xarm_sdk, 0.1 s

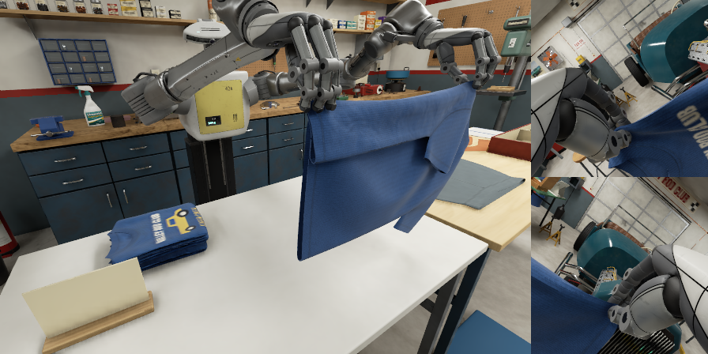R 934 -175 404, 42 0 -91, 91 0 42, 0, tips 19 50 131, 25 64 135, 6 61 135, -11 57 131. L 936 251 404, 42 0 -91, -91 1 -42, 0, tips 18 -48 132, 25 -64 136, 6 -60 135, -11 -56 131. Base. Camera 1194 -411 450, -79 46 -41, 51 86 -3
right.set_servo_cartesian([933.9, -174.8, 403.9, 155.0, 0.1, 89.7])
right.set_gripper_position(0)
right.move_thumb(18.7, 50.1, 131.5)
right.move_index(24.6, 63.5, 135.4)
right.move_middle(6.2, 60.8, 134.7)
right.move_ring(-11.0, 56.5, 131.4)
left.set_servo_cartesian([935.5, 251.2, 404.2, -155.0, 0.2, -90.3])
left.set_gripper_position(0)
left.move_thumb(18.4, -48.2, 132.0)
left.move_index(24.7, -63.8, 135.6)
left.move_middle(5.9, -60.5, 134.9)
left.move_ring(-10.9, -56.1, 131.4)
base.move(0.0, 0.0, 0.0)

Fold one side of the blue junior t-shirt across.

right.set_servo_cartesian([923.6, -174.6, 399.0, 155.0, 0.1, 89.8])
right.move_thumb(20.6, 69.6, 122.2)
right.move_index(22.0, 46.2, 128.3)
right.move_middle(5.9, 53.2, 130.9)
right.move_ring(-11.0, 56.9, 131.4)
left.set_servo_cartesian([925.6, 251.6, 399.3, -155.0, 0.1, -90.3])
left.set_gripper_position(4)
left.move_thumb(20.3, -69.6, 121.0)
left.move_index(22.2, -46.5, 128.5)
left.move_middle(5.7, -52.5, 131.0)
left.move_ring(-10.9, -56.5, 131.4)
base.move(0.0, -0.1, 0.0)
